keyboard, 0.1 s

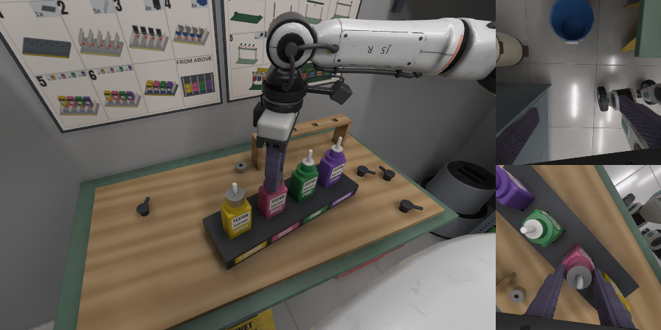R 56 340 343, 0 100 0, -33 0 -94, 43. L -400 407 -122, 0 100 0, 85 0 53, 128. Base. Head -32 42. Camera 506, 0 67 75, 100 0 0

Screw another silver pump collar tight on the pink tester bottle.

R> x22
